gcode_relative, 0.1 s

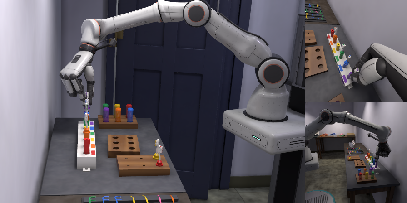R 693 -305 130, -18 13 -98, 90 41 -11, 0, tips 22 47 177, 24 69 177, 9 64 89, -15 61 79, -31 59 72. Base. Camera 1148 1167 588, -43 -86 -28, -90 44 6

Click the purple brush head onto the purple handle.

G91 G1 X0.4 Y-0.2 Z6.4
